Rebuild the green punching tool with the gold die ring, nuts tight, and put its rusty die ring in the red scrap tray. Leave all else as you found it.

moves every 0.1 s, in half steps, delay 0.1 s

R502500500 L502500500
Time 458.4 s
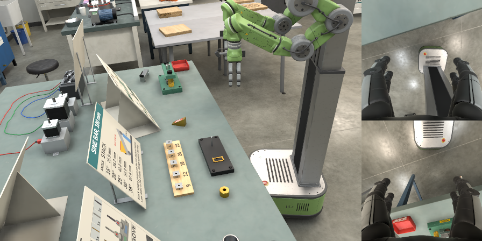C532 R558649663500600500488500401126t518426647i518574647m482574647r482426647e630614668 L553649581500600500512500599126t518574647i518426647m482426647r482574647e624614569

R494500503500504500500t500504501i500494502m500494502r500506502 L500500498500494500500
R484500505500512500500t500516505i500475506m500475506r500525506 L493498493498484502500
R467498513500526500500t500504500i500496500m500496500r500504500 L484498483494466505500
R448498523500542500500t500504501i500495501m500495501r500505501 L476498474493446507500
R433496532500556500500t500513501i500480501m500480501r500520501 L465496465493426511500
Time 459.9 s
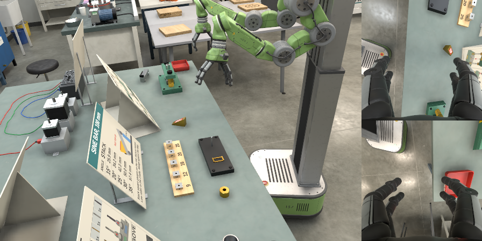C532 R523645693501600500400501496073t518455647i518544648m482544648r482456648e594608676 L525639552481594473410472466126t518574647i518426647m482426647r482574647e604619570

R489484561500568502500i500507499m500507499r500493499e484474525 L456460454508406543500
R497482560500568502500e488478525 L458456454510406545500e470508497
R505480562502568502500t500499500i500501499m500501499r500499499e492482525 L458454454512408549500
R511480555502562502500t500502501i500500499m500500499r500500499 L458450456515410551500
R514482547500556500500t500513500i500484499m500484499r500516499 L458448456517410553500
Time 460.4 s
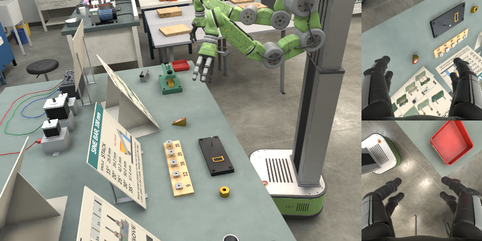C532 R521641710500600500418500557083t518451646i518549647m482549647r482451647e590602683 L512628539472588461487456411126t518574647i518426647m482426647r482574647e592620568

R513486535500542500500t500504500i500497500m500497500r500503500 L458444456517412555500
R510492521500526500500t500502499i500497500m500497500r500503500 L458444456517416557500
R507494509502514500500t500498500 L462446461517426555500
R504496504 L471454466516438547500
L482466476513456535500
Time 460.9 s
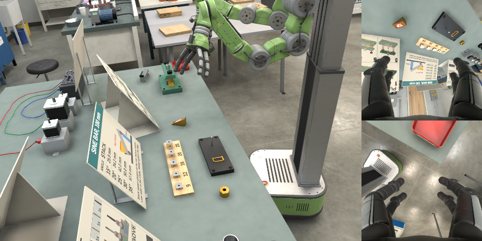C532 R523638717500600500437500578071t518457646i518543646m482543646r482457646e590601686 L500613528465579450569486429126t518574647i518426647m482426647r482574647e576620565

L491478487506474522500
L497488494503488512500
L500494498
hold
R502498500
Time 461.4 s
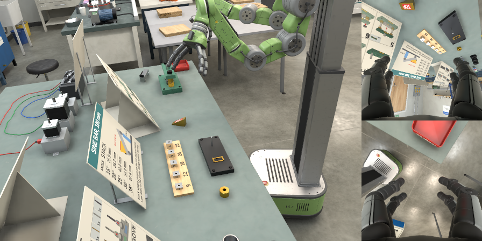C532 R523638717500600500437500578070t518457647i518543646m482543646r482457646e590601686 L497609525463577447582500443126t518574647i518426647m482426647r482574647e571619564

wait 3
R504498500 L506498499
hold
R504498500
hold
hold
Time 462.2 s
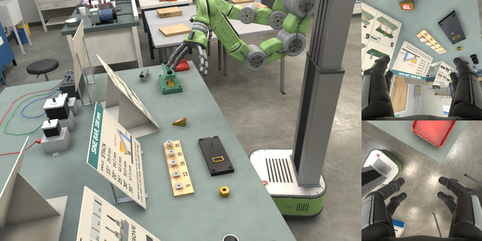C532 R524638717500600500437500578070t518457647i518543646m482543646r482457646e590601686 L498609525463577448582500442126t518574647i518426647m482426647r482574647e571619564

B501500501
B505500510
B512501525
B519502541
B525503554
R495500494 B530504563
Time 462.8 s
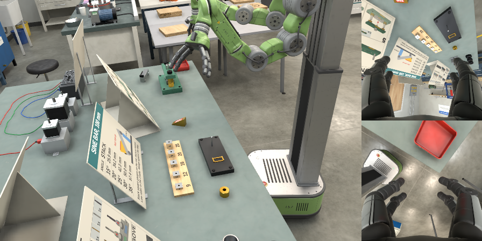C532 R513638709500600500432500573070t518457647i518543646m482543646r482457646e580601682 L501609515466576445586500448126t518574647i518426647m482426647r482574647e570619559

B532505567
B531505567
B528504562
B524503552
B518502539
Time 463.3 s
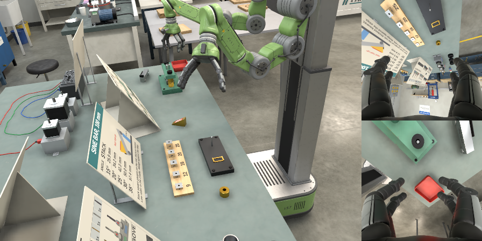C532 R476639672500600501416500554070t518457647i518543646m482543646r482457646e550601664 L511610481481577439596500471126t518574647i518426647m482426647r482574647e570619542

B511501523
hold
hold
hold
hold
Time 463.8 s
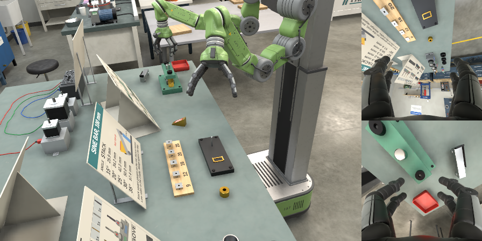C532 R468638659500600501412500548070t518457647i518543646m482543646r482457646e541601656 L518609472486577437598500478126t518574647i518426647m482426647r482574647e571619536

hold
hold
hold
hold
hold
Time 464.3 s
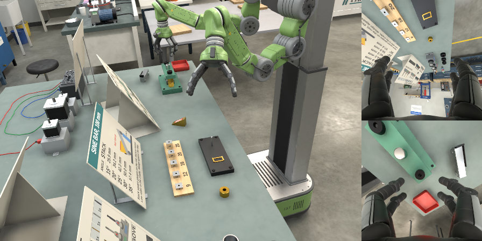C532 R468638659500600501412500548070t518457647i518543646m482543646r482457646e541601656 L517610472486577437598500478126t518574647i518426647m482426647r482574647e571619536

Rt500502500i500498500m500498500r500502500
Rt500505500i500492500m500492500r500508500
Rt500520497i500471495m500471495r500529495
R504500500t500504500i500496500m500496500r500504500 L500500500
Rt500505500i500495500m500495500r500505500
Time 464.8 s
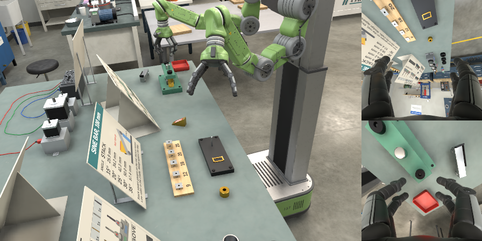C532 R468638659500600500412500548054t518464646i518534646m482534646r482466646e541601656 L518609472486577437598500478126t518574647i518426647m482426647r482574647e571619536

R506498501t500497501i500507502m500507502r500493502
hold
R506500501t500502501i500499501m500499501r500500501
R506502501t500506499i500491498m500491498r500509498
R504508502498502500500t500502500i500498500m500498500r500502500
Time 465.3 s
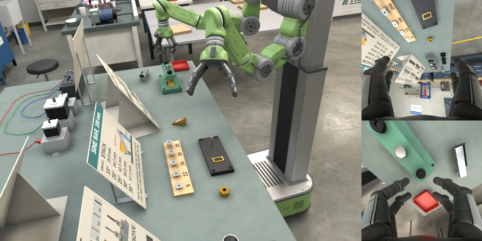C532 R469638659500600500412500548048t518468647i518532647m482532647r482468647e542601656 L518609472486577437598500478126t518574647i518426647m482426647r482574647e571619536

R504528500t500503499i500496499m500496499r500504499
R504546500500500500500t500511498i500486497m500486497r500514497e506526499
R502548500t500501501i500499501m500499501r500501501
R502538500t500506499i500492499m500492499r500508499
R504524500t500496501i500507502m500507502r500493502
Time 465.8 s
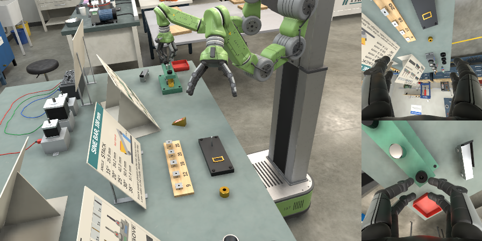C532 R469647659500600500412500548026t518478645i518520645m482520645r482480645e543607656 L518609472486577437598500478126t518574647i518426647m482426647r482574647e571619536

R502512502r500495501
Ri500507501
Ri500503500
Ri500501500
hold
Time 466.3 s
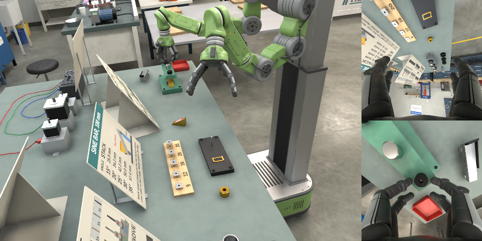C532 R469651660500600500412500548037t518474646i518527646m482526647r482474647e544609656 L518609472486577437598500478126t518574647i518426647m482426647r482574647e571619536

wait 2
R502496500t500502500i500498500m500497500r500503500
Rt500508500i500492500m500492500r500508500
Rt500511500i500488500m500488500r500512500
Rt500510500i500488500m500489500r500511500
Rt500508496i500488495m500488495r500512495
Rt500523487i500467481m500470482r500530482
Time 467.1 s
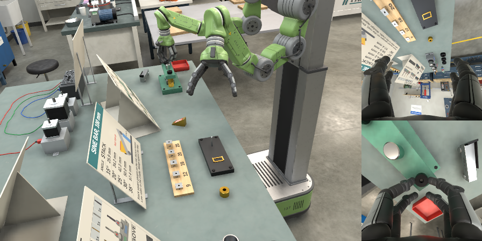C532 R469650659500600500412500548023t518480648i518520648m482515647r482485647e544609656 L518609472486577437598500478126t518574647i518426647m482426647r482574647e571619536

R502500502t500536476i500452463m500458466r500542466
Rt500538475i500450461m500463469r500537469
R502496502500498500500t500540474i500449460m500463470r500537470
R500496502500488500500
R498496502500476502500
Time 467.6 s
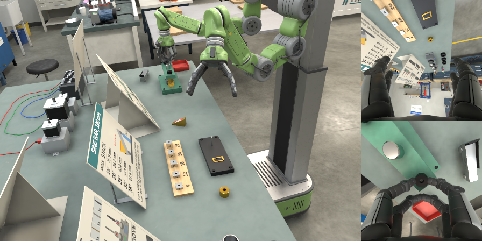C532 R469651659500600500412500547020t519482645i518518645m482504640r482496640e544609656 L518609472486577437598500478126t518574647i518426647m482426647r482574647e571619536

R496496502500460502500
R492496503500444500500
R488496501498420500500
R484496495498398500500e488472499 Le498502500
R483496489500388500500
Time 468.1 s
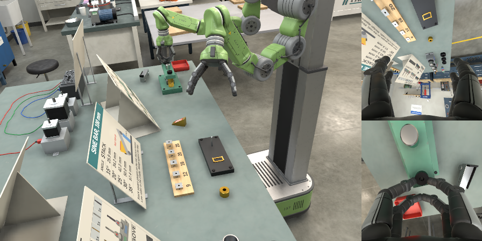C532 R467651661500600500400500495018t519484645i518518645m482504640r482496640e542607657 L518609473486576437598500478126t518574647i518426647m482426647r482574647e571619536

R487496485500386500500t499537476m500463470
R490496483498386500500
R494496480498386500500
R500496480500386500500
R504496480500386500500
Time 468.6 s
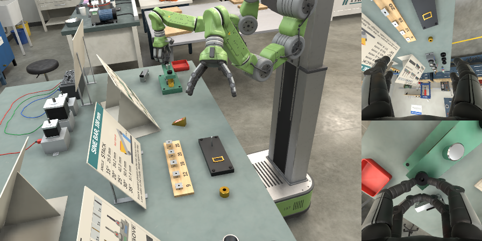C532 R462651658500600500456500410018t518484645i518518645m482504640r482495640e539600656 L517609472486577437598500478126t518574647i518426647m482426647r482574647e571619536

R508496479500386500500e497498492
R514496481500386500500e499506492
R517496484500386500500e503504494
R519496488500388498500e504502496
R523496492500388498500e506504495
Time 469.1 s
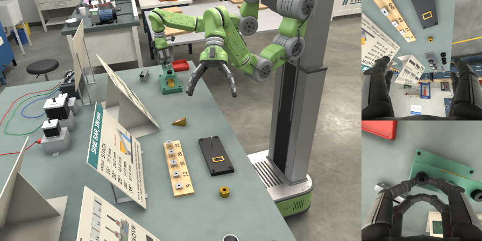C532 R462650652499600500558500418018t518484645i518518645m482504640r482495640e540599654 L517610472486577437598500478126t518574647i518426647m482426647r482574647e571619536

R524496496500388500500e508506497
R524496502502386500500e510506497
R525496506502386500500e510506499
R523496512502388500500e508512501 Le496498498
R522496516502388500500e508510503
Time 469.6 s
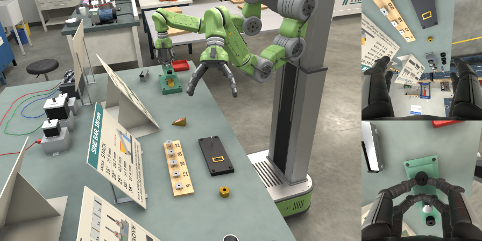C532 R468650649500600499599500511018t517483645i518518645m482504640r482495640e544601653 L518610471486577437598500478126t518574647i518426647m482426647r482574647e571620536

R518496521502388500500e506510503 Le498498500
R514496523502388500500i500449459r500537470e505510506 Le498496500
R510496525502388502500e503504506
R504496526500392502500e503502506 Le498498500
R500496522500412500500e499494506
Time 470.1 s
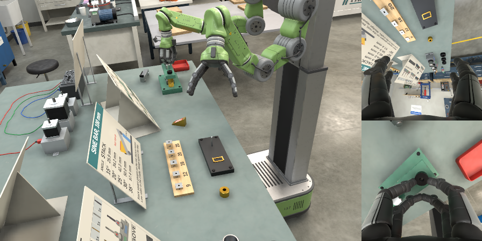C532 R472650653500600499539501592018t517484645i518518645m482504640r482495640e547604654 L518609472486577437598500478126t518574647i518426647m482426647r482574647e571619536

R498496518502436500500t501530484i500457472m500470479r500530479e496494502
R495496512502466502500t500511496i500483494m500488495r500512495e496498502
Rt500499500i500500501m500500501r500500501e496500500
Ri500501500m500501500r500499500
Rt500502499i500499499m500498498r500501498
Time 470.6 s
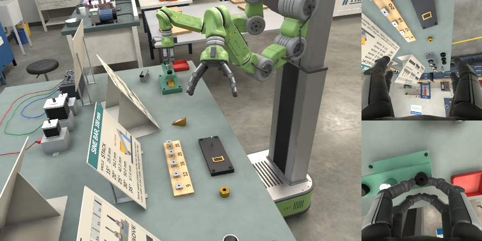C532 R472650655500600500501500600023t517480646i518519646m482506642r482494642e548604655 L518609472486577437598500478126t518574647i518426647m482426647r482574647e571619536

R498498502500504500500t500502499i500499499m500499498r500501498
R502498500500510500500t500499499i500502499m500502499r500498499
R502494498500530500500t501495500i500506500m500512503r500489503
R501488494500552500500t502493500i500507500m500515504r500486504
R499488488500582500500t502493501i500504501m500514505r500486505
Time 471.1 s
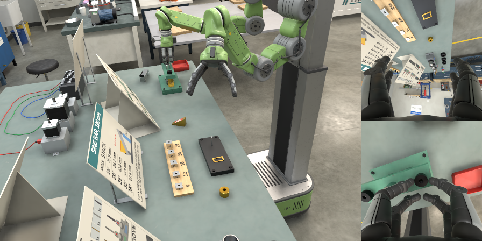C532 R472649655500600500516500599031t517477645i518523646m482512642r482488642e547604655 L518609472486577437598500478126t518574647i518426647m482426647r482574647e571619536

R495492486500606500500t501498501m500509503r500491503
R491496487500614500500t500501501m500505502r500494502
R487498487500616500500e482506496
R485498491500616500500m500502500e484496495
R486498497500618500500e484498497
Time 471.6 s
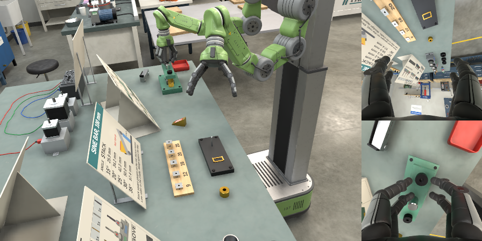C532 R469648651500600500592500539036t519474647i518526647m482524647r482475647e543607654 L518609472486577437598500478126t518574647i518426647m482426647r482574647e571619536

R486498501500618502500e484500499
R484498505500616502500e480502500 Le498498498
R487498507500616500500
R487498511500618500500e484500503
R489498515500618500500e488494505
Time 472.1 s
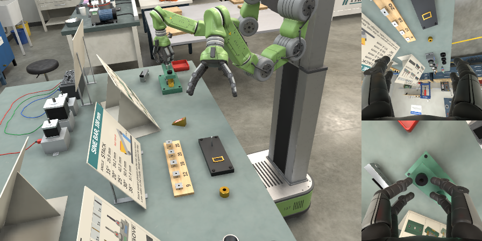C532 R464648652500600500576500435036t519474647i518526647m482525646r482475647e539607653 L518609472486577437598500478126t518574647i518426647m482426647r482574647e571619536

R493498517500616500500e491502507 Le498498500
R500498518500616502500e495504507
R502498520500616502500e501500506
R506498520500616500500e503500508
R510500517500618500500e505502506
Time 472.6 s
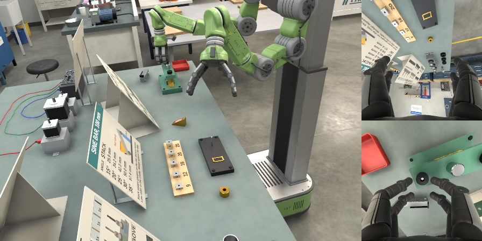C532 R463648657500600500475500403036t519474647i518526647m482525646r482475647e537607655 L518609472486577437598500478126t518574647i518426647m482426647r482574647e571619537

R513500515500618500500e507500505
R515498513500616500500e510502505
R519498508500616500500e512504503
R520500504500616500500e514502501 Le496502496
R520504500500616500500e516504501
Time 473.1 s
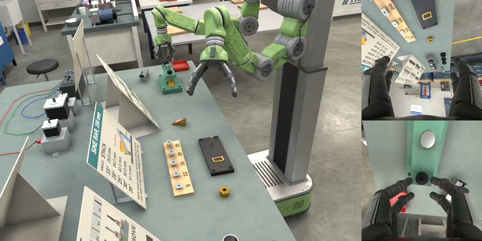C532 R466648660500600500402500479036t519474647i518526647m482525646r482475647e540608657 L518609472486577437598500478126t518574647i518426647m482426647r482574647e571619537

R520506498500614500500t500502500i500498500m500499500r500501500e512516499 Le496498498
R516508497500594500500t500506498i500492498m500493498r500508498e508522499 Le498496500
R512508497500566500500t500502500i500498500m500498500r500502500
R506504497500534500500t500504500i500496500m500494500r500504500
Rt500503501i500497501m500498501r500503501
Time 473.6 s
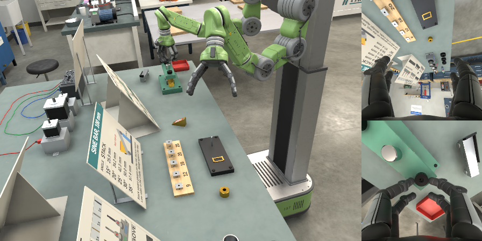C532 R470650659500600500419500559028t519477646i518522646m482522646r482479646e543611656 L518609472486577437598500478126t518574647i518426647m482426647r482574647e571619536

Rm500497501
Rt500499500i500496500m500496500r500505500
Ri500501500m500496500
Rt500517494i500477491m500479491r500521491
Rt500533483i500458474m500461475r500540474
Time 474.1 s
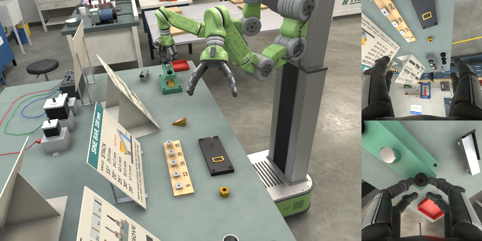C532 R470650659500600500420500560026t519478647i518520647m482516646r482484646e543612656 L518609472486577437598500478126t518574647i518426647m482426647r482574647e571619537

Rt500542473i500447457m500453460r500547459
Rt500540474i500449459m500462469r500538468
Rt500540475i500448459
Rt500540475
Ri500448458m500462469r500538468
R500496500498498502500
R498496500498476502500
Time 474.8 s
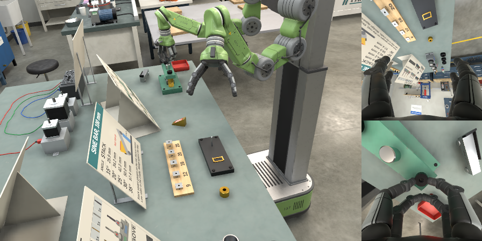C532 R470650659500600500420500560019t518482645i518517645m482505640r482496640e543612656 L518609472486577437598500478126t518574647i518426647m482426647r482574647e571619537

R492496503500450500500
R488496503500418500500
R484496501500394500500
R484496497500384500500
R483496493500380502500t500539475i500448459m500463470r500537469e488470499
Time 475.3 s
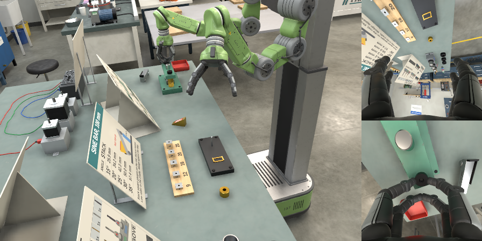C532 R467650660500600500400500507019t518482645i518518645m482505641r482496641e542609657 L518609472486577437598500478126t518574647i518426647m482426647r482574647e571619537

R487496489498380502500t500538476i500448460r500537470e492468497 Le494504497
R491496485500380500500
R492496483500380500500
R498496482500380500500t500537477i500449462m500464472r500537471
R502496480500382500500
